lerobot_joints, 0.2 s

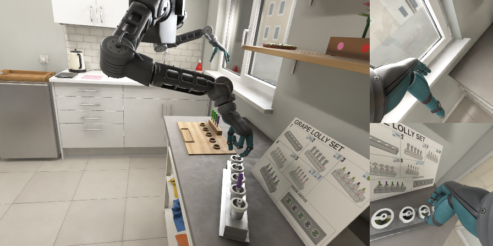R joints -17 57 -7 110 14 -64 70, 434 -471 186, -1 -2 -100, 79 -61 0, 36, tips 15 22 124, 24 72 126, 6 72 125, -10 40 66. L joints -45 39 55 133 64 -74 -3, 323 499 383, 0 0 -100, -100 0 0, 96, tips 15 12 123, 21 -106 124, 4 -106 125, -13 -107 122. Torso joints 635. Base. Camera 334 -1195 553, -12 92 -37, 98 16 8
{"right_j1.pos": -16.7, "right_j2.pos": 56.6, "right_j3.pos": -7.5, "right_j4.pos": 110.1, "right_j5.pos": 14.5, "right_j6.pos": -64.1, "right_j7.pos": 70.2, "right_grip.pos": 37, "right_thumb_x.pos": 14.8, "right_thumb_y.pos": 21.7, "right_thumb_z.pos": 124.1, "right_index_x.pos": 24.0, "right_index_y.pos": 72.3, "right_index_z.pos": 125.7, "right_middle_x.pos": 6.1, "right_middle_y.pos": 72.3, "right_middle_z.pos": 125.4, "right_ring_x.pos": -9.8, "right_ring_y.pos": 40.3, "right_ring_z.pos": 66.0, "left_j1.pos": -44.5, "left_j2.pos": 38.8, "left_j3.pos": 55.2, "left_j4.pos": 132.8, "left_j5.pos": 64.4, "left_j6.pos": -73.7, "left_j7.pos": -2.6, "left_grip.pos": 100, "left_thumb_x.pos": 15.0, "left_thumb_y.pos": 12.0, "left_thumb_z.pos": 123.1, "left_index_x.pos": 21.1, "left_index_y.pos": -105.7, "left_index_z.pos": 124.2, "left_middle_x.pos": 4.0, "left_middle_y.pos": -106.2, "left_middle_z.pos": 125.3, "left_ring_x.pos": -12.5, "left_ring_y.pos": -106.9, "left_ring_z.pos": 121.5, "t1.pos": 635.1, "forward.pos": 0.0, "left.pos": 0.0, "turn_left.pos": 0.0}

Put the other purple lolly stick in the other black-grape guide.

{"right_j1.pos": -15.7, "right_j2.pos": 55.9, "right_j3.pos": -12.8, "right_j4.pos": 115.0, "right_j5.pos": 11.8, "right_j6.pos": -63.5, "right_j7.pos": 67.9, "right_grip.pos": 38, "right_thumb_x.pos": 14.8, "right_thumb_y.pos": 21.1, "right_thumb_z.pos": 124.2, "right_index_x.pos": 24.1, "right_index_y.pos": 72.2, "right_index_z.pos": 125.3, "right_middle_x.pos": 6.1, "right_middle_y.pos": 72.5, "right_middle_z.pos": 125.1, "right_ring_x.pos": -9.8, "right_ring_y.pos": 40.5, "right_ring_z.pos": 65.3, "left_j1.pos": -44.5, "left_j2.pos": 38.8, "left_j3.pos": 55.2, "left_j4.pos": 132.8, "left_j5.pos": 64.4, "left_j6.pos": -73.7, "left_j7.pos": -2.6, "left_grip.pos": 100, "left_thumb_x.pos": 15.0, "left_thumb_y.pos": 12.0, "left_thumb_z.pos": 123.1, "left_index_x.pos": 21.1, "left_index_y.pos": -105.6, "left_index_z.pos": 124.2, "left_middle_x.pos": 3.9, "left_middle_y.pos": -106.2, "left_middle_z.pos": 125.3, "left_ring_x.pos": -12.6, "left_ring_y.pos": -106.9, "left_ring_z.pos": 121.5, "t1.pos": 635.3, "forward.pos": 0.0, "left.pos": 0.0, "turn_left.pos": 0.0}
